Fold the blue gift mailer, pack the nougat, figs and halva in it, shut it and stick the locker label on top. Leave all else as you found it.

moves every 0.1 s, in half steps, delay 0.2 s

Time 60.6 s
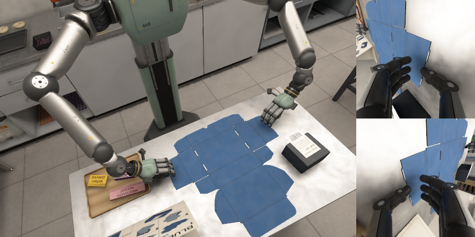C553 R463710341569571517566429526018t500482644i523518647m500518647r477518647e373608375 L579713400445571456561570537020t500519644i523482647m500482647r477482647e592615491

R503512544 L483510532t500508503
hold
L486510504
Lt500508503
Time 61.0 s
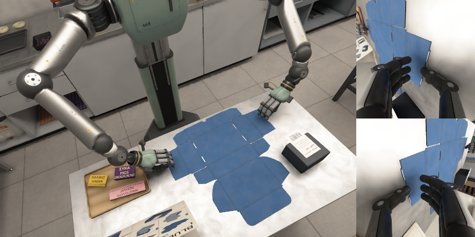C553 R462710350569571517566430526020t500480644i523518647m500518647r477518647e367607377 L578713409445571456561570537020t500519645i523482647m500482647r477482647e593614499

hold
R506510510 L488508500
R506508506504498498500 L488506498
R506504506 L488502498
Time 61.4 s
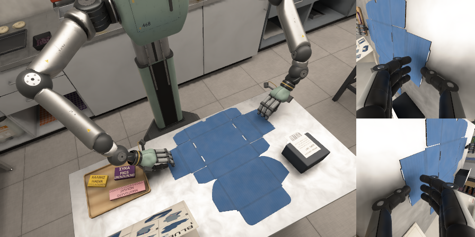C553 R462710351568571517566430526020t500480644i523518647m500518647r477518647e367607377 L578712409445571456561570537020t500520645i523482647m500482647r477482647e593614499

R508498508t500491504 L486498498
R508494508 L486494498
R506490508 L486490500
R506488508t500496502 L488486500t500502501
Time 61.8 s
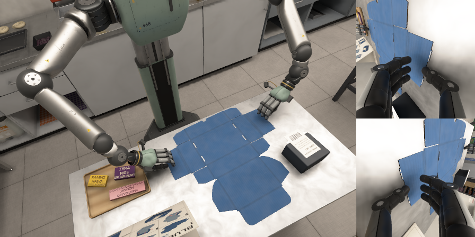C553 R462709351568571519566429525023t500477646i523518647m500518647r477518647e368607377 L577711409444571457561570537024t500523646i523482647m500482647r477482647e593613499

R506484508t500499500 L488482498t500499500
R506480508t500503499 L488478498t500496499
R508478508t500506498 L488476498t500493498e502488500
R512476508t500509498 L484476496t500491497e502488498
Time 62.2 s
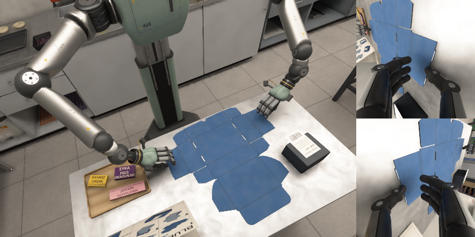C553 R463706351568571519566429525030t500470648i523518647m500518647r477518647e367606377 L576709408444571457560570537029t500529648i523482647m500482647r477482647e594612500

R516474510t500512497 L480474493t500489497
R522474513t500514497 L476474491t500487496
R526474515t500516496 L472476487t500486496
R535474519t500518495 L464476483t500485496
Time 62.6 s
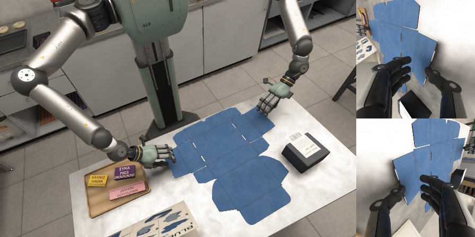C553 R464702352568571518567430525031t500469648i523518647m500518647r477518647e365603377 L575704408445571457561570538029t500528647i523482647m500482647r477482647e594609502

R543478523t500519495 L457480481t500485497
R537490521t500519495 L466492485t500488498
R524504513t500512497
Lt500502502
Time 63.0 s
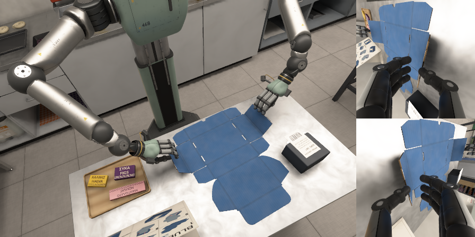C553 R468696354568571518567430526016t500484643i523518647m500518647r477518647e365601377 L570698405445571457561570537013t500512642i523482647m500482647r477482647e595607502

Rt500497503 Lt500506503
Rt500493504 Lt500509504
Rt500490505 Lt500511505
Rt500487506 Lt500512505
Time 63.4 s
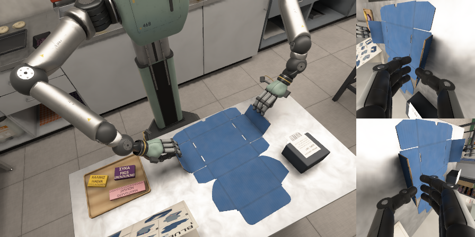C553 R471696355569570519566429525006t500494640i523518647m500518647r477518647e367602376 L570699405444570457560571537009t500509641i523482647m500482647r477482647e595608502

Rt500485506 Lt500514505
Rt500484506 Lt500515505
Rt500483506 Lt500516505
Rt500482505 Lt500516505
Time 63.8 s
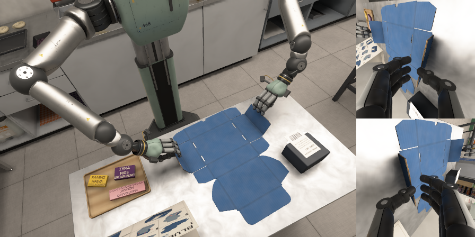C553 R470696355569570519565429525010t500490642i523518647m500518647r477518647e366601376 L570698405444570457560571537013t500512643i523482647m500482647r477482647e595608502

Rt500481505 Lt500516505
Rt500481505 Lt500516504
Rt500482505 Lt500515504
R502512506t500483505 Lt500515504
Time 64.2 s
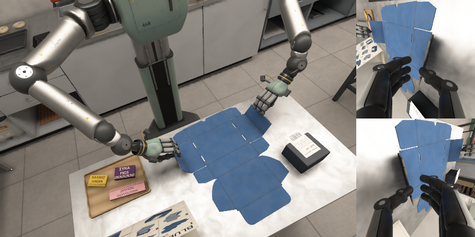C553 R470695354569570519565429525015t500485643i523518647m500518647r477518647e366601376 L570698405444570456560571537017t500517644i523482647m500482647r477482647e595608502

R488520500t500483505e504502498 L502520506
R470526493 L516528514
R464506491502502498500 L526524517
R472472499502506498500i500501500m500501500r500501500 L526512517t500507502
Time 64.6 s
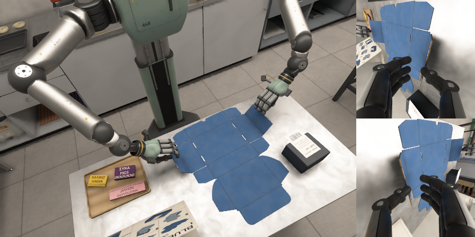C553 R467696353569571518566429525022t500478645i523518647m500518647r477518647e366601376 L572699406444571457561570537021t500521645i523482647m500482647r477482647e595608502

R489448524500514498500t500504500 L538512509t500497500
R508448562500522498500t500509498i500502500m500502500r500502500 L544528499t500491498
R526470587500526498500t500510497 L532546491t500490497
R533496595500524498500 L514552490t500492498
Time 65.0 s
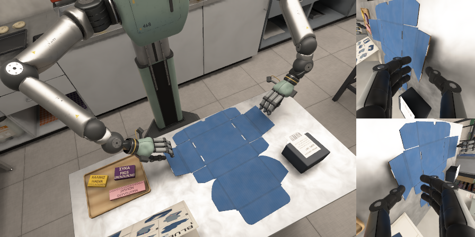C553 R464691355570570514567429520032t500469648i523518647m500518647r477518647e359599380 L580703408443570457560571537029t500529647i523482647m500482647r477482647e594609502

R537508601500522498500i500501500m500501500r500501500e496516504 L492540488
R537508599500522498500 L476512487
R541512603500524498500t500499500i500502500m500502500r500502500 L466500487
R547518597500524498500t500500499i500501500m500501500r500501500 L464496487t500501500i500499500m500499500r500499500
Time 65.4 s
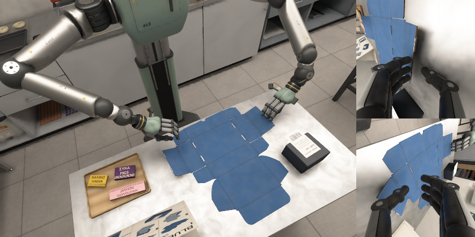C553 R471690376572569501569428508025t500477645i523520647m500520647r477520647e353600384 L581712406443570457560571537020t500520645i523482647m500482647r477482647e593614495

R556526589500524498500t500498500i500503500m500503500r500503500e567556470 L474478491t500502500i500497500m500497500r500497500
R562530578500524500500t500499500i500501500m500501500r500501500 L486456494t500501500i500499500m500499500r500499500
R568534578500524500500t500497501i500503500m500503500r500503500 L492446496t500504500i500496500m500496500r500496500e508470510
R566536574500524498500 L490450498t500501500i500499500m500499500r500499500
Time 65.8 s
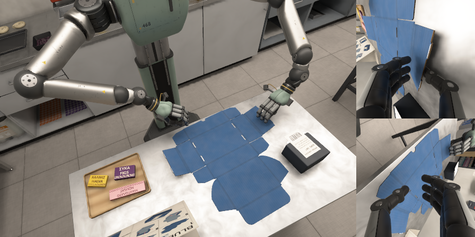C553 R482694395572569488568427494027t500477645i523522647m500522647r477522647e361610380 L575709403443570457560571537022t500521645i523481647m500481647r477481647e593614495

R547550553498516498500t500498500 L488452496t500504500i500496500m500496500r500496500
R523564523498508500500e548558511 L488456498t500506499i500495500m500495500r500495500
R510548496 L490470498t500507499
R509518476 Lt500506499
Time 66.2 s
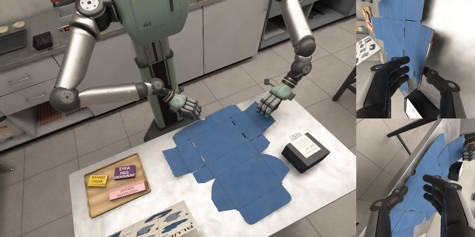C553 R494704408570569479567427484032t500474645i523524647m500524647r477524647e380628378 L574699402443570457560571537028t500524645i523478647m500478647r477478647e594609498

R511502468 L498498500t500502500
R511498470 L500500500
R508498482 L502520504t500498500
L504544506
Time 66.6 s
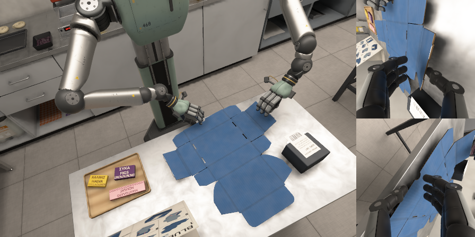C553 R497709403569568478567427484032t500474645i523524647m500524647r477524647e384630379 L573697401443570457560571537038t500530645i523474647m500474647r477474647e594607499

L504560506t500498500
L506558504
L524538513
L545502523t500501500i500498500m500498500r500498500
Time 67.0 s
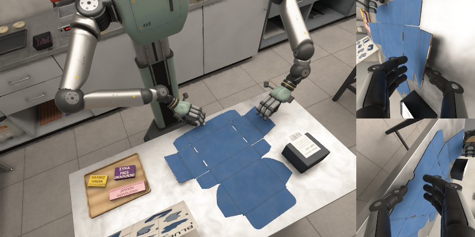C553 R498708402569568478567427484032t500474645i523524647m500524647r477524647e384629378 L574707402443570457560571537037t500528645i523474647m500474647r477474647e593611497

L535458523t500502500i500497500m500497500r500497500
L510422512
L494434504
R496500500
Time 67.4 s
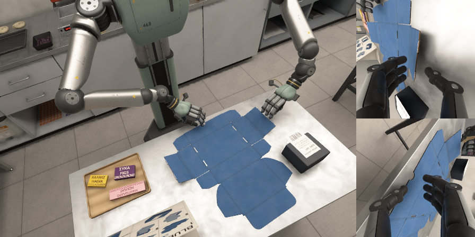C553 R498708402569568478567427484032t500474645i523524647m500524647r477524647e384629378 L581704406443570457560571537039t500529645i523472647m500472647r477472647e594611497

hold
hold
hold
L498496502
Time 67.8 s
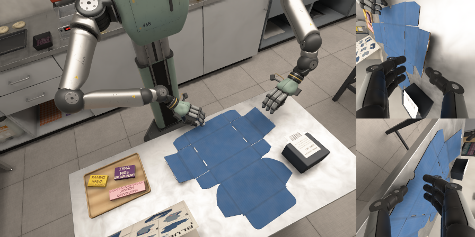C553 R498709402569568478567427484032t500474645i523524647m500524647r477524647e384629378 L581698406443570457560571537041t500530645i523471647m500471647r477471647e595607501

hold
R496498504
hold
hold
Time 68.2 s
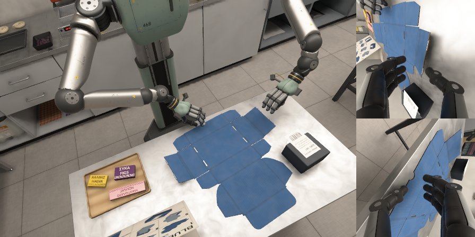C553 R498708402569568478567427484032t500474645i523524647m500524647r477524647e384629378 L581698406443570457560571537041t500530645i523471647m500471647r477471647e595607501

R484500502500496498500 L496522494500498500500r500501500
R472498503500490498500 L496546488500494500500i500501500m500501500
R476498503 L496556486500492500500
L494550484500494500500t500499500i500502500m500502500r500501500
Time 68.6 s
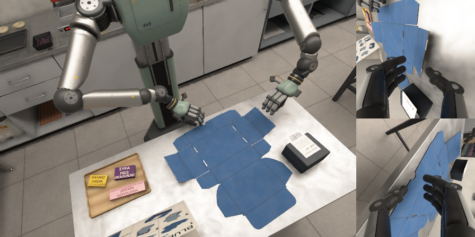C553 R496709402570568479567427486032t500474645i523524647m500524647r477524647e383629378 L581702405444570456559571537041t500530645i523471647m500471647r477472647e594608500

L482532484500496500500t500497500r500502500e493516478
Re508494494 L470512483t500499500
L461498481t500498500i500501500m500501500
L460494483t500495499i500503499m500503499r500503499
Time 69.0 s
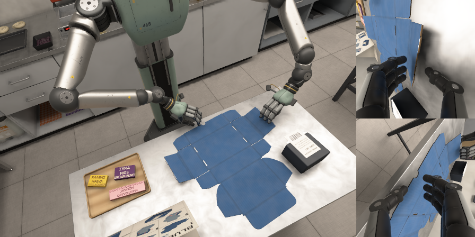C553 R494708402571568481567427487032t500474645i523524647m500524647r477524647e380628379 L579711401445570454558571540038t500529645i523473647m500473647r477473647e593614495

L472474489t500499500i500501500m500501500r500501500
L484452494
L490440496
L488438496t500501500
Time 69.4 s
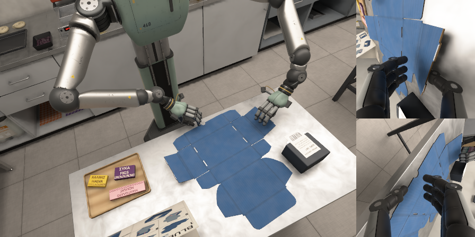C553 R494708402571568481567427487032t500474645i523524647m500524647r477524647e381627378 L572707398445570454558571540034t500526645i523475646m500475646r477475646e593614494

L486440496
L486444494
L490466498
L494484500
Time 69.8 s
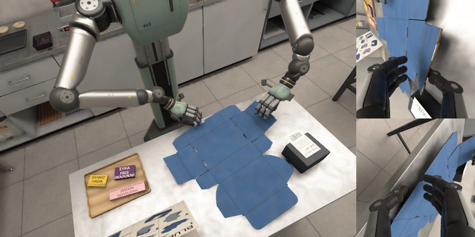C553 R494708402571568481567427487032t500474645i523524647m500524647r477524647e381627378 L570695397445570454558571540036t500528645i523474647m500474647r477475647e594609498

hold
hold
Lt500500501
R498498500
R504500488
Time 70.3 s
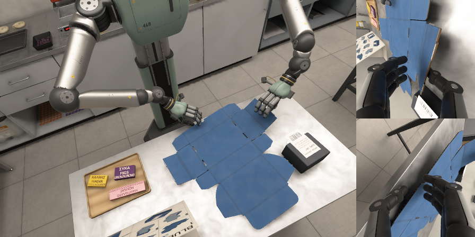C553 R494708402571568481567427487032t500474645i523524647m500524647r477524647e381627378 L569692396445570454558571540036t500528645i523474647m500474647r477475647e594607499

R511500476 L498502502t500499500
R513498472 L504522504
R513498474 L508542506
R508498484 L510552506
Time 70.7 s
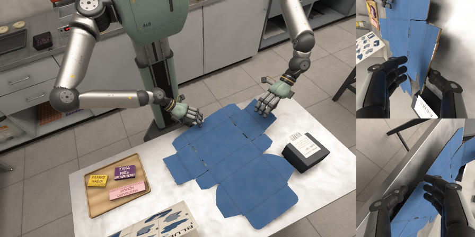C553 R496708400571568481567427487032t500474645i523524647m500524647r477524647e382627378 L569692396445570454558571540037t500528646i523474647m500474647r477475647e594607499

R502498496 L510554508
L508554508e491520480
L510550510e492516482
L535528521
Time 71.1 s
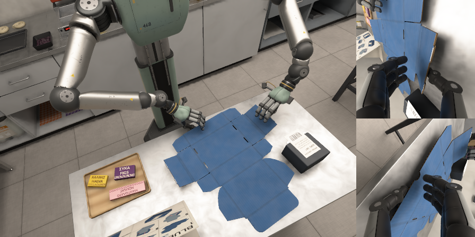C553 R498708396571568481567427487032t500474645i523524647m500524647r477524647e383626377 L572703398445570454558571540036t500528646i523474647m500474647r477475647e593612496

L551496535t500501499i500499500m500499500r500498500
L537448531t500502499i500497500m500497500r500497500
L508420518
L494438506t500502500i500498500m500498500
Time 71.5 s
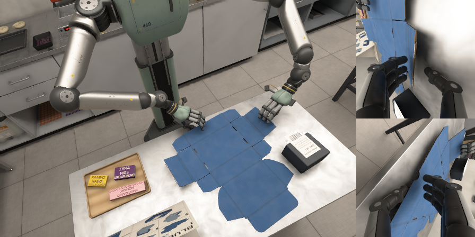C553 R498708396571568481567427487032t500474645i523524647m500524647r477524647e383626377 L579709402445570454558571540036t500528645i523474647m500474647r477474647e593613496

L494476502
hold
hold
hold
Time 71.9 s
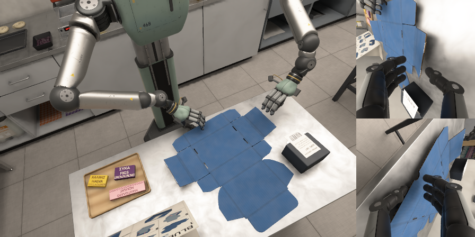C553 R498708396571568481567427487032t500474645i523524647m500524647r477524647e383626377 L580698404445570454558571540041t500530645i523472647m500472647r477472647e595608502

L496498502
hold
L494498502
hold
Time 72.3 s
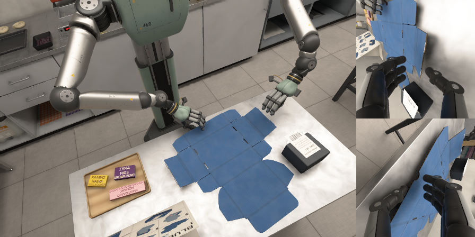C553 R498708396571568481567427487032t500474645i523524647m500524647r477524647e383626377 L580698404445570454558571540041t500530645i523472647m500472647r477472647e595608501

hold
hold
L476466485500492498500t500502500i500498500m500498500r500498500
L453440469502486498500
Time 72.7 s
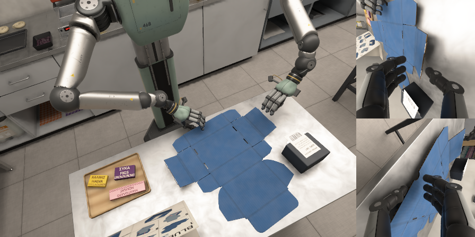C553 R498708396571568481567427487032t500474645i523524647m500524647r477524647e383626377 L580698404445570454558571540041t500530645i523472647m500472647r477472647e595608502

L443446461506490492500t500505500i500496500m500496500r500495500
L439470458512496484500t500502500i500499500m500499500r500499500
L439492456517502480500t500504500i500496500m500496500r500496500e494488430
L441504458519504475500t500502500i500498500m500498500r500499500e490486414
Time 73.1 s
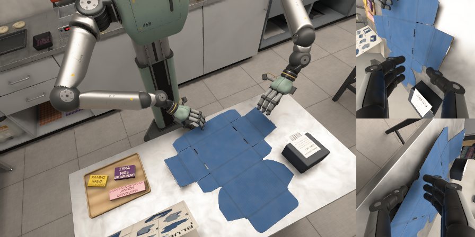C553 R498708396571568481567427487032t500474645i523524647m500524647r477524647e383626377 L571689397452574453558567546046t500532645i523469647m500469647r477469647e595605503

L441508458519506473500t500505500i500495500m500495500r500495500
L441508460521506475500t500502500i500499500m500499500r500499500
L441506460521506475500t500504500i500496500m500496500r500496500
L439508458521506473500t500502500i500499500m500499500r500499500
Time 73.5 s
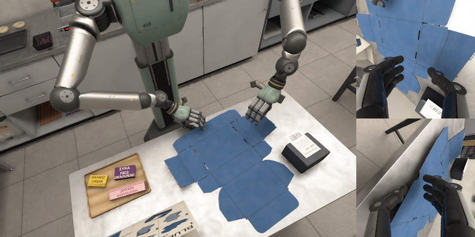C553 R498708396571568481567427487032t500474645i523524647m500524647r477524647e383626377 L559690388464587466570549552052t500535645i523466647m500466647r477466647e593603486

L441510460521506473500t500505500i500495500m500495500r500495500
Rt500501500 L439510460521506475500t500501500i500499500m500499500r500498500
L441508458519506475500t500504500i500496500m500496500r500495500e415482380
L443514459519506473500t500501500i500499500m500499500r500499500
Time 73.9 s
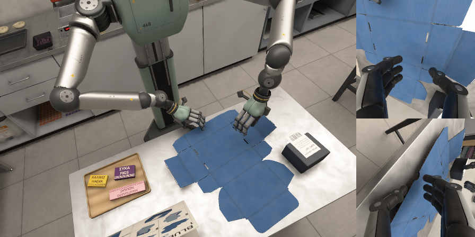C553 R498708396571568481567427487032t500474645i523524647m500524647r477524647e383626377 L547693378480596482579527555058t500538645i523463647m500463647r477463647e584601463

L445528459519506475500t500505500i500495500m500495500r500496500
L451550467517506480500t500508500i500493500m500493500r500493500
L467570481510504486500t500509500i500491500m500491500r500492500
L488580494
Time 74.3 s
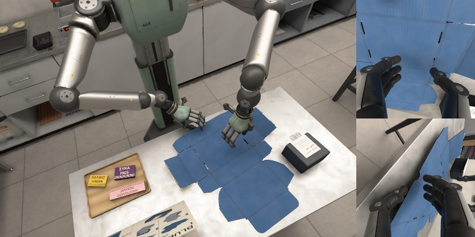C553 R497708396571568481567427487032t500474645i523524647m500524647r477524647e383626377 L535698369497600497585504553063t500541645i523460647m500460647r477460647e564599439

R502496496500496502500 L502564502
R504492486500494502500 L504544504r500498500
R503476476 L502534504
R505460468t500501500 L498536504
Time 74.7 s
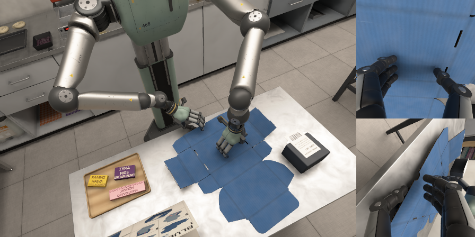C553 R497708395571568482567427488032t500474645i523524647m500524647r477524647e383625377 L533712367501600500585499552078t500548645i523453647m500453647r477454647e551607431

R513452460500496498500t500503499e500460484 L500532506
R519456451498492500500t500503499i500501500m500501500r500501500e504456482 L500532508
R521466443498484502500e506458486 Lr500498500
R522476435498476502500i500502500m500502500r500502500e508456486
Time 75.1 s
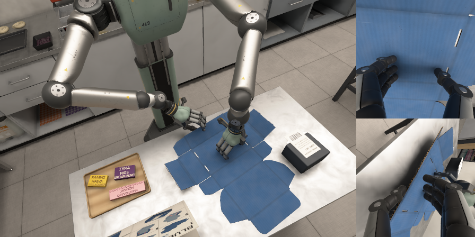C553 R499701389572568485567427490035t500471646i523524647m500524647r477524647e382619375 L533714367500600499585500553079t500550644i523453646m500453646r477454646e550610431

R518490433500468502500t500502499 Lt500499501m500498501r500497500
R516502434498466502500t500501499
R512512440498468502500t500500499 Li500500501
R509518448498470502500t500499500 Lm500497501
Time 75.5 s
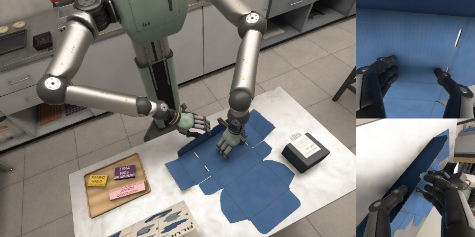C553 R503697378573569498569428504034t500474645i523526647m500526647r477526647e384611372 L533714367500600499585500553079t500550644i523453646m500454646r477454646e550610431

R505514466498482500500t500498500 Li500499502r500496501
Rt500496501 Lt500499502
hold
Rt500495502 Lt500499502m500496501
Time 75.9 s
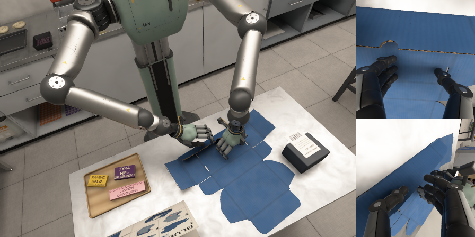C553 R504700370572569510567428516033t500475644i523526647m500526647r477526647e388609371 L533714367500600499585500553079t500550644i523453646m500454646r477453646e550610431

Rt500494502 Lt500499501r500497500
hold
R496500500500498500500t500493502i500501500m500501500r500501500
R475488523500490502500t500492501i500502499
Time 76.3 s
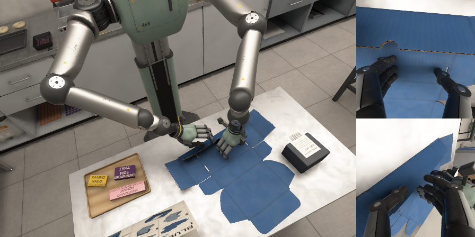C553 R504699370572569510567428516034t500474644i523526647m500526647r477526647e388610371 L533714367501600500585500553078t500549646i523453647m500453647r477452647e550610431

R449478545500482502500t500492501m500502499r500502499e456472505 L500532508
R431480558t500493501i500501500e438474512 L500528508t500499500m500495500
R429484552500496500500t500497500m500500499r500500499 L500522510r500499500
R446464513t500502500 L498522516500504498500
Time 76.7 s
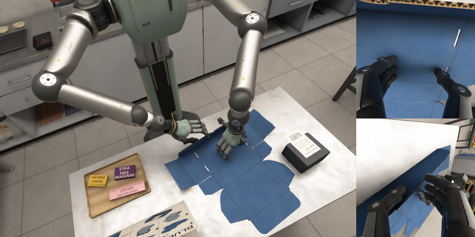C553 R497696376570569515566428522041t500468645i523528646m500527647r477527647e383606371 L533714367500600500585500553078t500549645i523453647m500453647r477451647e550610431

R469442469i500498500m500499500r500499500 L497522526502508498500r500501500
R490454438t500506500i500497500m500497501r500497501 L495522534502510500500r500502500
R506484424t500506500i500495500m500496501r500496501 L495520538502510500500t500498500i500502500m500501500r500501500
R514500418t500506499m500496500r500496500e534494487 L497522538502508498500t500494500i500505500m500504500r500502500e514502512
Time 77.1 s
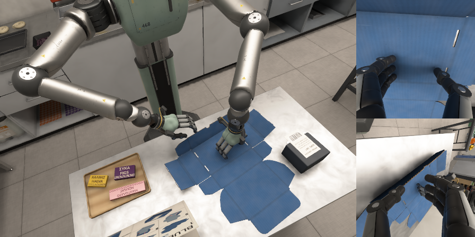C553 R486688376570569515566428522041t500468646i523527647m500527646r477527646e370601375 L532714368500600500587500550082t500549645i523450647m500449647r477451647e552609432

R514506416500502500500t500506500i500495500m500495500r500495500e540496485 L497520536500508498500t500491500i500508500m500506500r500503500
R512508416500504500500t500506500i500496500m500495500r500495500 L497520538502508500500
R510514416t500503499i500498499m500498499r500498499 L497520536502508500500t500493500
R508528416498504502500t500511497i500494499m500495499r500495499 L497520528t500496500
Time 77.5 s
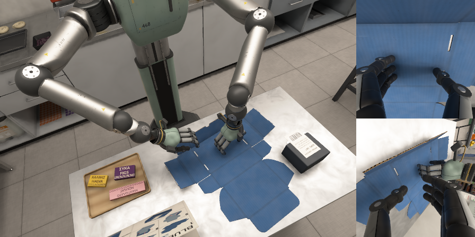C553 R489688358570569516566428521030t500474645i523522647m500522647r477522647e375599373 L532714373501600499589500545078t500546645i523450646m500450646r477452647e556608434

R506544418t500503500i500497500m500497500r500497500 Lt500499500i500504500m500504500r500503500
R500560426500506500500t500504499i500498500m500498500r500498500 Lt500501500m500502500r500501500
R496568438500506500500t500509497i500496499m500495499r500495499 Lt500502500i500502500
R495546466498504500500t500501500i500499500m500499500r500499500 L500520516t500503501i500502501
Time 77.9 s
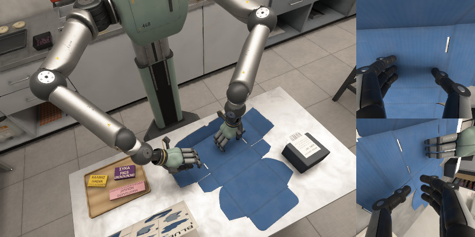C553 R490696339570570514567429520019t500481644i523518646m500518646r477518646e384603370 L531714375501600499590500543073t500544644i523452646m500453646r477454647e559607436

Rt500498501i500501500m500500501r500500501 Li500501501m500500501r500499500
Ri500502501m500502501r500502501 Lt500503501
hold
Lt500504500
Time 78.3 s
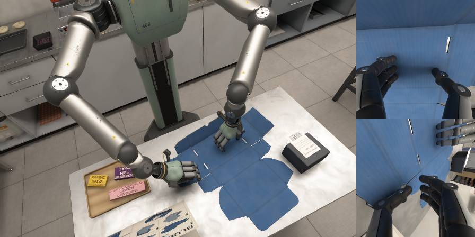C553 R489704333571570512567428519016t500483644i523517646m500517646r477517646e391610370 L531714375501600499590500543073t500544645i523452646m500453646r477454646e559607436

hold
R504500502
R506500502
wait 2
R502498502
